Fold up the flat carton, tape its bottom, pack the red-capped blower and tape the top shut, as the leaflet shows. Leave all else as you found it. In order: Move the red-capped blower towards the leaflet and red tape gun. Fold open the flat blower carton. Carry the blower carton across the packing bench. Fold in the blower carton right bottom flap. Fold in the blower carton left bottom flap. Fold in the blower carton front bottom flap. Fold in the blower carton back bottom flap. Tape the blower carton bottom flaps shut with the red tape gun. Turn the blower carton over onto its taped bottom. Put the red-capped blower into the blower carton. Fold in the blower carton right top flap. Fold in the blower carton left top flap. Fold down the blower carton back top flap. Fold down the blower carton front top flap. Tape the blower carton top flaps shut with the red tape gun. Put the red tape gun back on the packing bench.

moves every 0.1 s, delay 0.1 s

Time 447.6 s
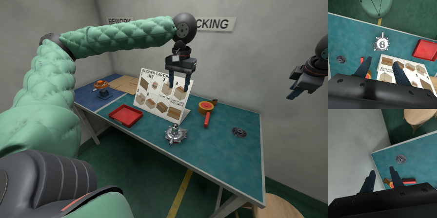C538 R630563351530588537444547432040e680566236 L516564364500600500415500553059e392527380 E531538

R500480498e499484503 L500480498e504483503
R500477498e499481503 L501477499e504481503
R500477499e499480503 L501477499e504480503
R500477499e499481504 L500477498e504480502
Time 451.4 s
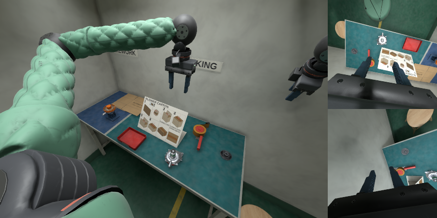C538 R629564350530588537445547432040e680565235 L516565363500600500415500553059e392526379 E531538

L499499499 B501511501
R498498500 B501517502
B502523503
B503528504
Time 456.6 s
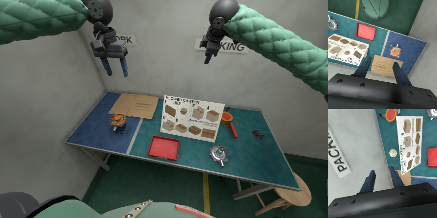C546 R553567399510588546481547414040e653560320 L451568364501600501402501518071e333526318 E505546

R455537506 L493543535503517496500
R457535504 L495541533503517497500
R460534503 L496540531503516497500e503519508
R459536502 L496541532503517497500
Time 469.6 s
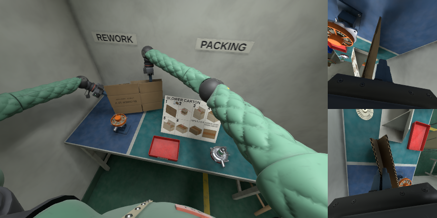C546 R478632439504597475515474404003e558583354 L399655429570571510485500599000e328578305 E505546

hold
hold
R502498499499508500500 L501498498
R503498499498515500500 L502498498
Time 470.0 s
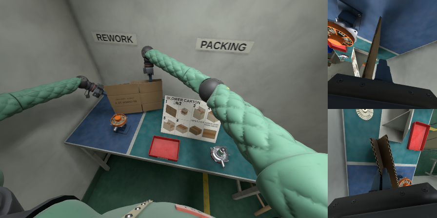C546 R477632439504597475515474404003e558584354 L399655429570571510485500599000e328578305 E505546

R503498499498518501500 L503498503e510504514
R503498499498519501500 L505498508
R503498499498519501500 L506498511
R503498499498520502500 L508499511
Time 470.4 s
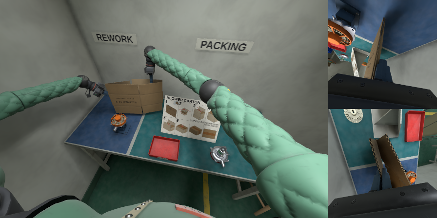C546 R478632439499596472493472404003e559585354 L400654431570570511485500599000e329577307 E505546

R503498499498520502500 L509498511
R503498499498520502500 L512498510
R502497498498519502500e495501499 L513498509
R503498498499520502500 L516498509
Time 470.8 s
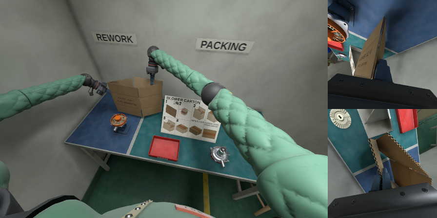C546 R479632439489595470466468411003e561589352 L403655437570570510485500599000e332579311 E505546

R504498498499520501500 L518498508
R503498498498520502500 L520498508
R503498498498520502500 L521498508e519506522
R503498498499520502500 L523498507
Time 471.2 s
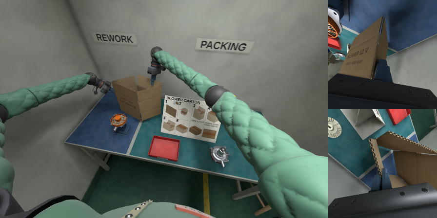C546 R480632439482594472447466422003e566592351 L409655440570571510485500599000e336580315 E505546

R503498497499519502500 L524498506
R502498497500519502500 L526498504
R502498497500519501500 L528498503
R502499496500519501500 L529498503
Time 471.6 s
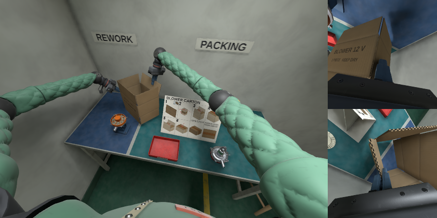C546 R481632438472594478427465441003e572597349 L420655443570571510485500599000e340580320 E505546

R502498496500519501500 L530498502e519506519
R502497496500518501500e502505498 L531498501e519505519
R502498496500519501500 L532497499e519505519
R501498496500519501500 L533497498
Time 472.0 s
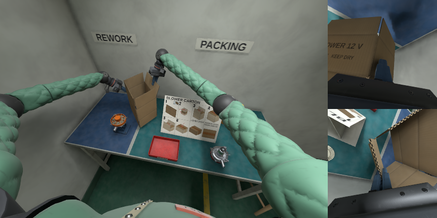C546 R482632437468593485416465460003e578602347 L430655445570571510485500599000e344581324 E505546

R502499496500519501500 L535498497
R501494496500517501500 L532495495
R500479493500511501500 L521479492e508496509
R500460490 L508460490e499486503
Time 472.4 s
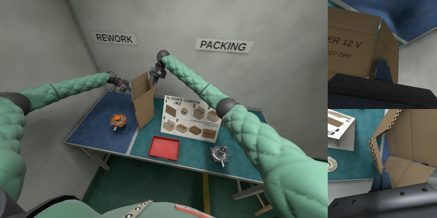C547 R482631436465593494408464485003e582606344 L444654443570571510485500599000e347581328 E505546

R500449488 L500449489e495482500
R499448488 L500448487e495484499
R500448489 L500448488e495485498
R500449489 L501450489e497485500
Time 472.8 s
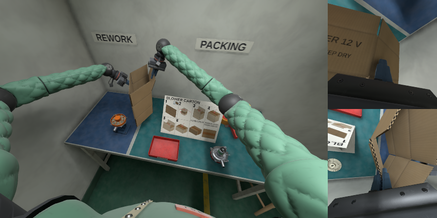C546 R481612432465593495408464486003e584601346 L444634439570571511485500599000e342573325 E505546

R500449489 L501450490e497485499
R500449489 L501450489e498486500
R500449489 L500449489e499486501
R500449488e497466510 L500450488e499486501
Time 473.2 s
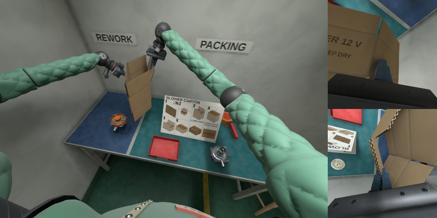C546 R481592428465593495408464486003e585592349 L444615435570571511485500599000e338564322 E505546

R500448488e501458510 L500449488e498486502
R501452489e503457509 L501453488e500488503
R501469493e499473506 L502470492
R501487497 L502487497
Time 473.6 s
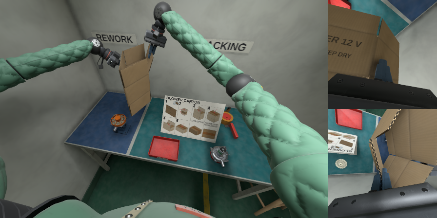C546 R480573424465593494408464486003e588577353 L444596431570571511485500599000e335557319 E505546

hold
L501499500
R501498498
R501492497e492494502 L501493497e506499507
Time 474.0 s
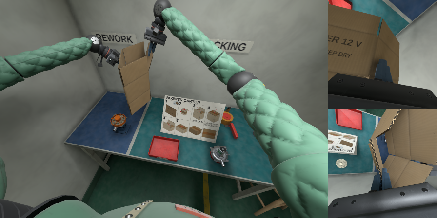C546 R480572424465593494408464486003e588575353 L444595432570571510485500599000e335556319 E505546

R501483497e492485502 L501483497e506490507
R501475497e491477502 L502475497e507482508
R501473497e491476502 L502473497e507480509
R501472498e490475502 L502472498e507480509
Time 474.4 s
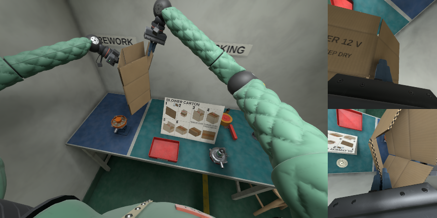C547 R480572423465593494408464486003e589574353 L444594431570571511485500599000e334556318 E505546

R501477499e491477502 L501476499e507482509
R501484500e491483502 L501484500e507487509
hold
R501498499
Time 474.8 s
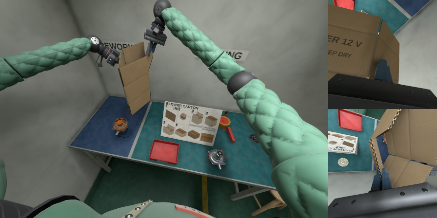C546 R480572424465593495408464486003e588575353 L444594431570571511485500599000e334556319 E505546

hold
hold
hold
hold
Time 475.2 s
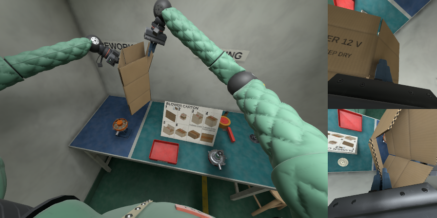C546 R480572423465593494408464486003e588575352 L444595431570571510485500599000e335556318 E505546

B499497500
B496491500
B494485501
B492479501
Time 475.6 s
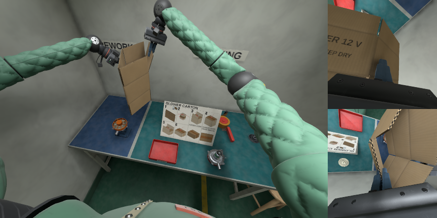C547 R481572423465593494408464486003e590575352 L444595431570570510485500599000e336556318 E505546

B491473502
B489468502
B486463502
B484458501
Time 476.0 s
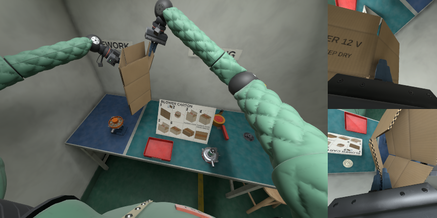C547 R482572423464593495408464486003e590575352 L445594431570571511485500599000e335556318 E505546

R499498499500501500500 B482453502
B481449502
R501498498 B479446502
B478441502
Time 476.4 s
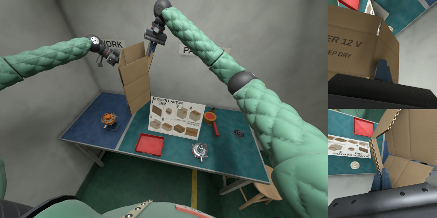C547 R481572423465593494408464486003e589575352 L444594431570571511485500599000e335556318 E505546

B477437502
B476435502
B474432503
B474430503
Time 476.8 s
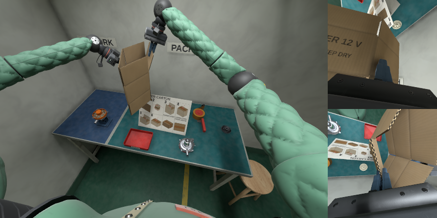C546 R481572423465593494408464486003e586575354 L444594431570571511485500599000e332556320 E505546

B473427503
B472427503
B473429503
B473427502
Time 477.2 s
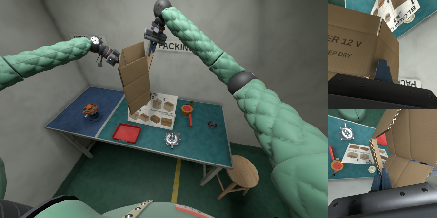C546 R481572423465593494408464486003e585575354 L444594431570571511485500599000e331556321 E505546

B473426503
B472427503
B473430503
B473429502
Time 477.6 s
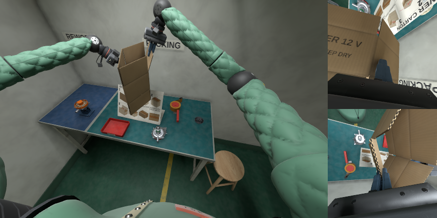C547 R480572423465593494408464486003e584575354 L444595431570571511485500599000e331556320 E505546

L502497497 B476433502
B476435502
B477438503
B478442503
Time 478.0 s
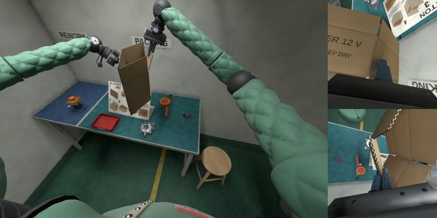C546 R480572424465593494408464486003e584575355 L443595432570571511485500599000e331556321 E505546

B479444502
B481449502
B482452502
B484457502
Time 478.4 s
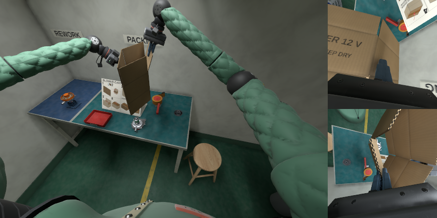C546 R480572424465593494408465486003e587574353 L443595431570571511485500599000e334556319 E505546

B486464501
B488468501
B490474501
B492478501
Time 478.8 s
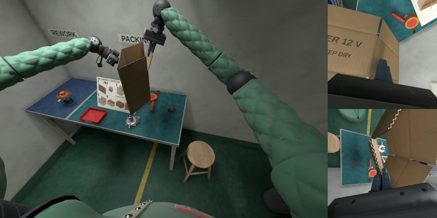C546 R480572424465593494408464486003e586575354 L443594432570571511485500599000e333556319 E505546

B494484501
B497490501
hold
hold
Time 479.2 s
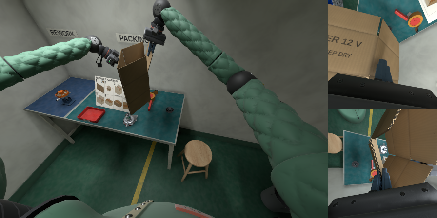C546 R480572424465593494408464486003e587574353 L443595432570571511485500599000e333556319 E505546

hold
hold
hold
hold
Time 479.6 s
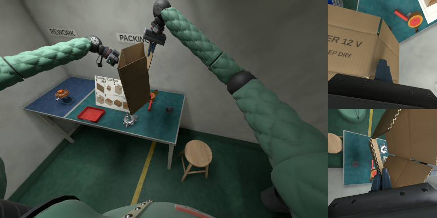C547 R480572423465594494407465486003e588574352 L444595431570571510485500599000e335556318 E505546

hold
hold
hold
hold
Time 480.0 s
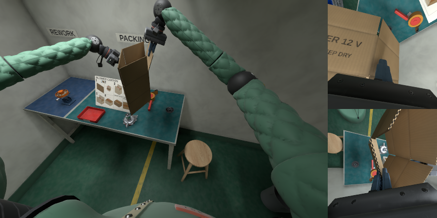C546 R480572423465593494408464486003e588575353 L444594431570571511485500599000e334556319 E505546

R501498498
hold
hold
hold
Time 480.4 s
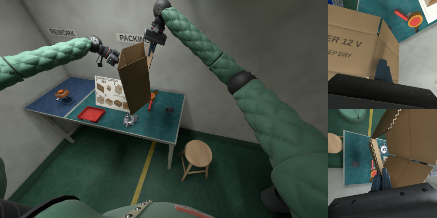C546 R481572423465594495407465486003e589575352 L444595431570571511485500599000e335556318 E505546

hold
hold
R502498498
R502497497
hold
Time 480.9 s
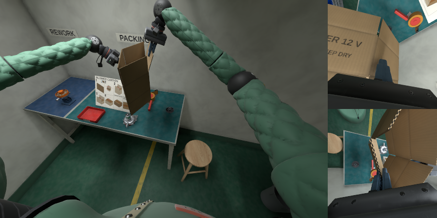C546 R481572423465593494408464486003e589575353 L444595431570571511485500599000e334556319 E505546

hold
hold
L488498502
L474498505
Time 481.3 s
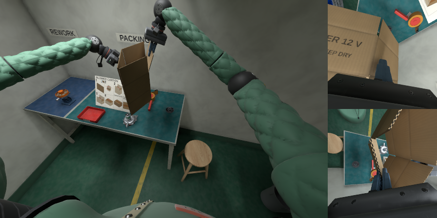C546 R481572423465594495407465486003e589575353 L444595431570571511485500599000e334556319 E505546

L462497503
L456495498e494501492
R501498498 L452492490e489500484
R504500497 L454493483e487499481
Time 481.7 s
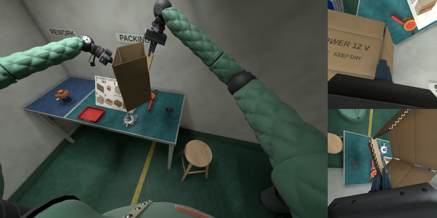C546 R481572423465593494408464486003e589575352 L432594433570570511485500599000e331557314 E505546

R516510491500502501500 L482506473497499502500
R530522486500504501500 L511521466493497504500
R539528484500506501500 L531529462488495505500
R540528484500506501500 L532531462486493505500
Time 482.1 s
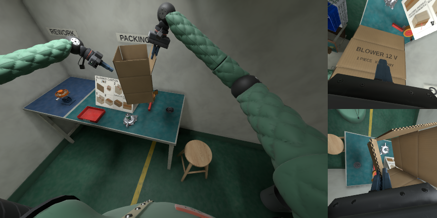C546 R487577420465594496407465489003e597580350 L421597424568572509483504598000e326556305 E505546

R538528483499506501500 L529533463488489504500
R534527482499506500500 L525535466491486503500e499504498
R533528481500506500500 L523537466495484503500
R534528481500505500500 L523537468499482502500
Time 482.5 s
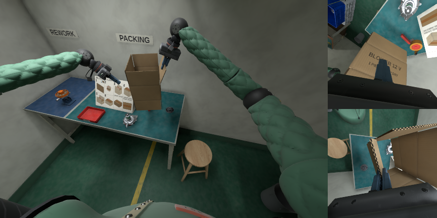C546 R501589414464593499407464498003e610591342 L431611409563578506468518593000e322558302 E505546

R535530482500505501500 L524537469502482502500
R534531482500506501500 L525536470504483502500
R530534482500506501500e526519477 L527533471506484502500
R526535482500506500500 L527531470507484502500
